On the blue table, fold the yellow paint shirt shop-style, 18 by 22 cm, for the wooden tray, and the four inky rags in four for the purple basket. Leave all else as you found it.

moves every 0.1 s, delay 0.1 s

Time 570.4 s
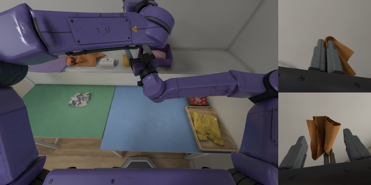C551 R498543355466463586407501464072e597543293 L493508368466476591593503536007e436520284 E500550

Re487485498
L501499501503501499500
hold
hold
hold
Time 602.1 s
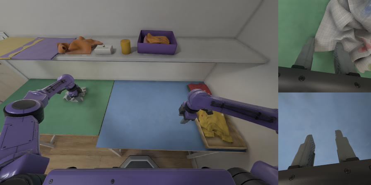C551 R570640312500600500491500400042e632564260 L376664367499600500475499597030e394581290 E500550

L500502500500500500490
L500503500500500500490
L500503500500500500490
L500503500500500500494
L500503499499500500495
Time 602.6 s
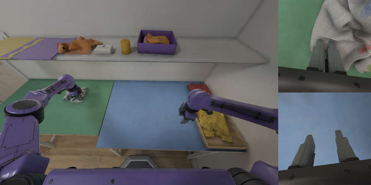C551 R570640312500600500491500400042e632564260 L375665368499600501475499597002e395581291 E500550

hold
L500503499
hold
L500504499
hold
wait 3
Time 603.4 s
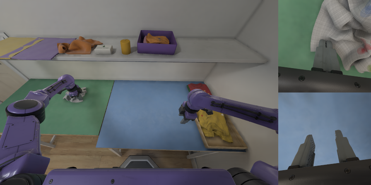C550 R570640312500600500491500400042e632564260 L375665368499600500475499597001e395581291 E500550

hold
hold
L500503499
hold
L500504499
hold
hold
hold
hold
hold
L500503499
hold
L500504499
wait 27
L500501499499500498540
L500498499499500498540
L499495499499500498540
L498492500500500499540
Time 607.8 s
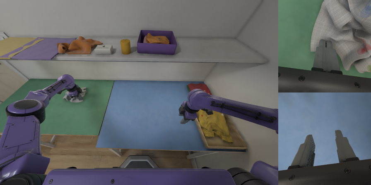C551 R570640312500600500491500400042e632564260 L376665367500600500475500597000e395581291 E500550

L497492500500500499540
L497495500500500500540
L497499501500500500530
L498501501
hold
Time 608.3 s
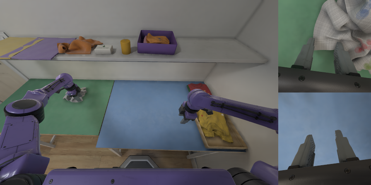C551 R570640312500600500491500400042e632564260 L374662368501600500475500597042e395581291 E500550

L499501500
hold
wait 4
L500501500
L501503500
L501506501
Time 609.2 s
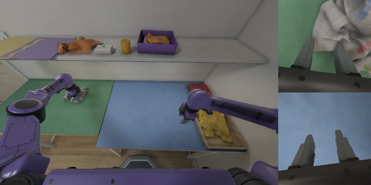C551 R570640312500600500491500400042e632564260 L374663368501600500475500597042e396581291 E500550

L501507501
hold
hold
hold
hold
L500502500500500500490
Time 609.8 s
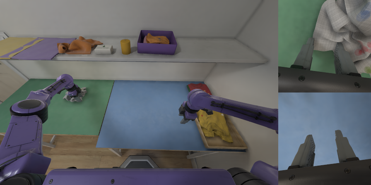C551 R570640312500600500491500400042e632565260 L374664368501600500475500597042e397583292 E500550

L500503499500500500490
L500503499500500500490
L500504499499500500490
L500504499499500500490
L500504499499500500490
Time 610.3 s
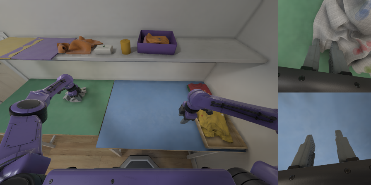C551 R570640312500600500491500400042e632564260 L374665368500600500475500597018e397583292 E500550

L499504498499500499491
L499504498499500499494
hold
L499505498499500500495
hold
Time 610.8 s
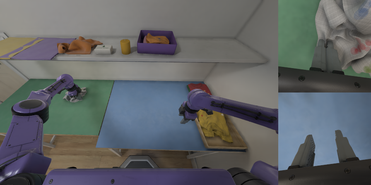C551 R570640312500600500491500400042e632565260 L374665368501600500475500597002e397583292 E500550

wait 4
L499504498
hold
hold
L507499495
L516493493
L531489490499501501500
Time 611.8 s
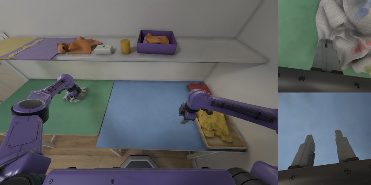C551 R570640312500600500491500400042e632564260 L375664368500600500475500597002e395581291 E500550

L543487489
L552490489500502500500
L556495490500503500500e493485494
L558498491499503499500e499490499
L559499492499504499500e503491502
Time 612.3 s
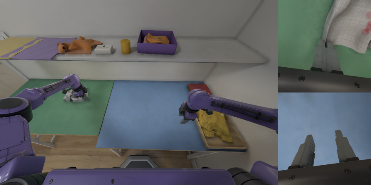C551 R570640312500600500491500400042e632565260 L393661364499600500477500597002e390573287 E500550

L559500492e506492505
L559499493500503500500e508494507
L559500492500503500500e511495510
L559500493500504500500
L558500492500504500500
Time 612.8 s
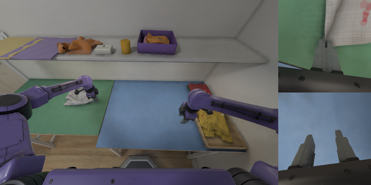C551 R570640312500600500491500400042e632565260 L417660361500600500482500598002e394569290 E500550

L558500491500505500500
L558500490500505499500
L558500490500505499500e520496514
L558501489499505499500e522497514
L558501488499506500500e524500515
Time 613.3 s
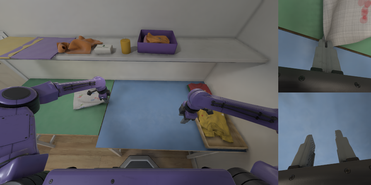C551 R570640312500600500491500400042e632564260 L443661357500600499489500599002e402567296 E500550

L558501488500506500500
L558501487500506500500
L557500486500506499500
L557500484500506499500e529500513
L556500482500505499500e530499512
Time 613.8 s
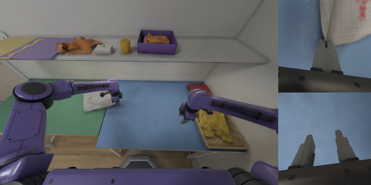C551 R570640312500600500491500400042e632564260 L464661353500600499496501600002e413566301 E500550

L555500479500505500500e529499510
L553500475500505500500e529498509
L552500472500506500500e529498508
L550500469500506499500e529497507
L549500467500505499500e530496506
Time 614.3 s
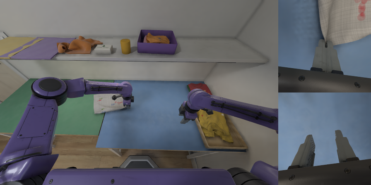C551 R570640312500600500491500400042e632564260 L485661344499600499503501600002e425565305 E500550

L548500465500505499500e531496505
L547500464500504500500e532497504
L545500462500504500500e532498503
L544500461e532499502
L542500459500502500500
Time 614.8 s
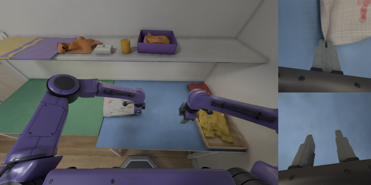C551 R570640312500600500491500400042e632564260 L506661328500600500509500600002e437564307 E500550

L540501459500502500500
L533501465500502500500
L525501472
L515500483
L507500491
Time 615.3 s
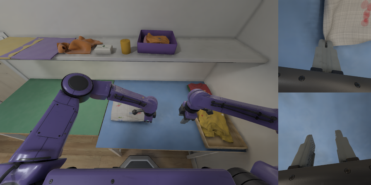C551 R570640312500600500491500400042e632564260 L518661316499600500511500599002e448562306 E500550

hold
hold
hold
L501501499
L502503497500498500500
L504505496500497500500
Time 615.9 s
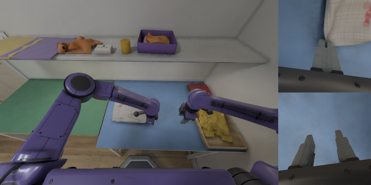C551 R570640312500600500491500400042e632564260 L520662314500600500511500599002e449562306 E500550

L505506495500495499500
L505505495
L504504496500496499500e504503500
L502503497e503502500
Le502502500
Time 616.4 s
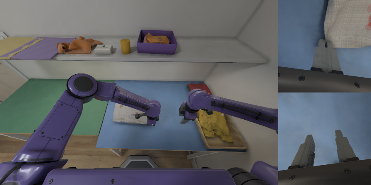C551 R570640312500600500491500400042e632564260 L521663313500600500506500600002e451563306 E500550

hold
hold
hold
hold
L500500500500500500540
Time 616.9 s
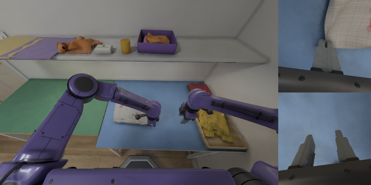C551 R570640312500600500491500400042e632564260 L522664312500600500505500600002e451563306 E500550

L500499500
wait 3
R500499500
hold
L500499500
R499500500 L500494500
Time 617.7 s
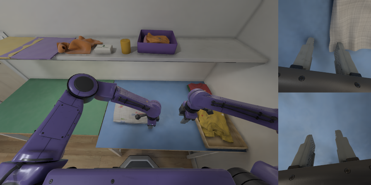C551 R570639312500600500491500400042e632564260 L522663312500600500505500600042e451563306 E500550

R496501500500499500500 L500486499e496494500
R488503501 L494477499501500501500e490486499
R476505502500498499500 L485469500
R467507502 L473468502500499500500
R461507501500498500500 L461473504500499500500
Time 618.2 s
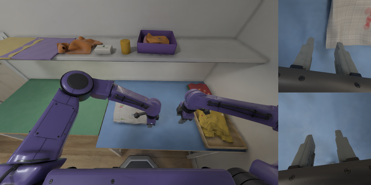C551 R564641313501600500493500400042e629561267 L518655313500600501505499600042e446557306 E500550

R460507501e478490536 L452481505e454481494
R461507501500498501500e476493534 L447487506e450487493
R462507501e475494534 L445491506e449490490
R462507501500498500500e472494533 L445494507499499501500e449494489
R460508500 L444497507e450497487
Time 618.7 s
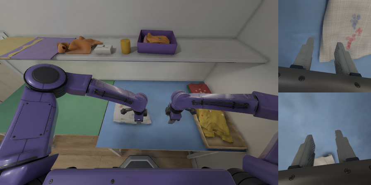C551 R547644313501600500496500400042e619557281 L496648315500600500504500600042e427551302 E500550

R459508501500498500500 L444499507500498500500
R459508501500498501500 L444500507500498500500
R459508501501497501500 L444501507
R460508501501497501500e466503526 L444502507500498501500e455504477
R460508501e466504524 L445503508e456507476
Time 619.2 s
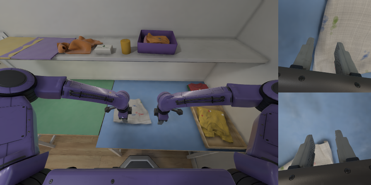C551 R531648314501600500499500400042e605556293 L473649318500600501501499600042e407551295 E500550

R464508501500498501500e470505520 L450503507500498501500
R470506501500498501500e474504516 L459503506
R480504500 L471502504
R489502500
hold
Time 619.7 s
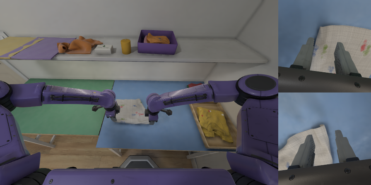C551 R522650314500600500501500400042e595557300 L460650320500600501500499600042e395553287 E500550

hold
hold
R497501505 L501501506
R494502512 L503503513
R489505520 L506506522
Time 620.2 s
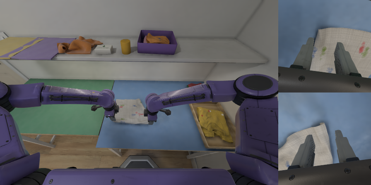C551 R520650315500600500501500400042e594558300 L460650322500600501500499600042e396553288 E500550

R487509526 L508510528
R486514528e482514510 L508515531499500500500
R486519528e482518510 L508519530
R488524525e481522510 L508524527
R490527521e485522508 L507527522
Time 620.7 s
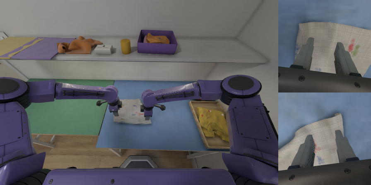C551 R515657326500600500501500400042e586563304 L463657334499600499500501600042e403557295 E500550

R493525515 L506525516
R496521510 L504521510
L502513505
R500506502
hold
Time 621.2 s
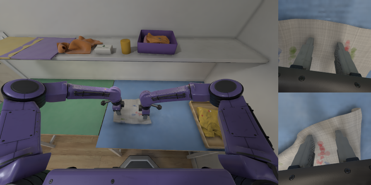C551 R513663330500600500501500400042e583568306 L464664337500600499500501600042e407562298 E500550

R500501500
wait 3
L500500500
R500501500 L500501500
R500501501 L500502502
R500501504 L500502504
R501501509 L501502509
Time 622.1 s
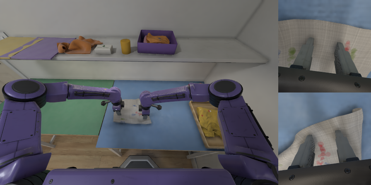C551 R513664330500600500501500400042e583569306 L464664338500600500500500600042e407563298 E500550

R501502515 L501502514
R501502520 L501502520
R501502523 L501501524500500500497
R501501525 L501501526500500499490
R501501526 L501502527
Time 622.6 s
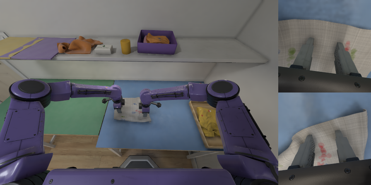C551 R513664337500600500501500400042e581570307 L465664344499600499500501600032e411565301 E500550

R501501526 L501502526501500500509
R501501525 L501502525
R501501522 L500502522
R501501518 L500502518
R500501512 L500502513
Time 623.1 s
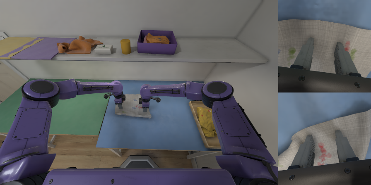C550 R514664347500600500501500400042e577572308 L465664354500600499500501600042e415567303 E500550

R500501507
hold
hold
hold
R500498501500500500497 L499498501500500500497
R500495501500499500500 L498495500500501499508
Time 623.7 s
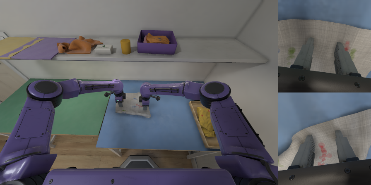C550 R514664349500600500501500400041e577573308 L465664356500600499500501600040e416568303 E500550

R502491503500498500500 L495492498500502499490
R503489505500497500500 L492491495500503499500
R505491508 L488493492500503500505
R506494509 L485496491
R506497509 L486498492
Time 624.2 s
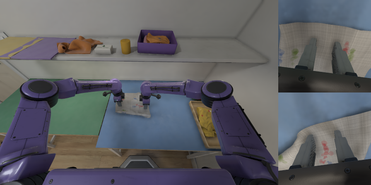C551 R515661350500600500504500400039e578571307 L462662355501600500503500600040e412565301 E500550

R505499507500500500504 L489499494
R503500505 L494499496
hold
R501500501500500500497
hold
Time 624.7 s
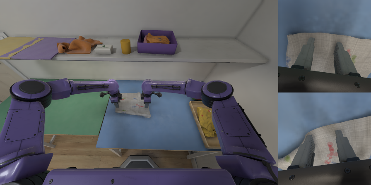C551 R516661353500600500504500400043e578571307 L459661352500600499503501600040e409564300 E500550

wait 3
R500501500 L500501500
R500503500 L500503500
R500506499 L500505500
R500507499 L500507499
R500508499 L500507499
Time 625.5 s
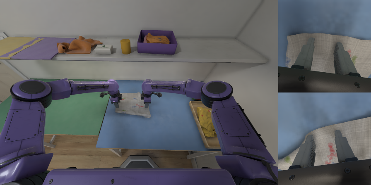C551 R517662353500600500504500400040e577572307 L459662352500600499503501600040e410565300 E500550

R500507499 L500507499
R500505499
R500503499
hold
hold
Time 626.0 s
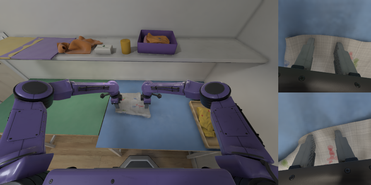C551 R516664352500600500504500400040e577573307 L459664352500600499503501600040e410566300 E500550

hold
R500501500500500500490 L500501500500500500490
R500502500500500500490 L500502500500500500490
R500504500500500500490 L500503500500500500490
R500505500500500500490 L500503500500500500490
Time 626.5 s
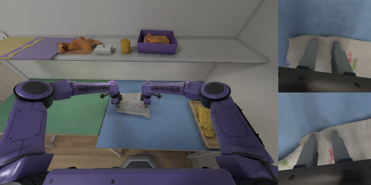C550 R516664353500600500504500400029e577573308 L459664352500600499503501600020e410566300 E500550

R500505500500500500490 L500504500500500500490
R500504500500500500490 L500504500500500500490
R500504501499500500491 L500504500500500500495
R500504501499500500495 L500504501499500500495
R500504501499500500495
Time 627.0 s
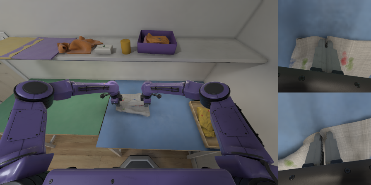C550 R516664353500600500504500400003e576573308 L459664353501600499503501600003e410566301 E500550

R501504501500500500500
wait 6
R500505501
hold
hold
R501504501
L500505500
hold
hold
L499504501
R500505501
hold
hold
R501504501
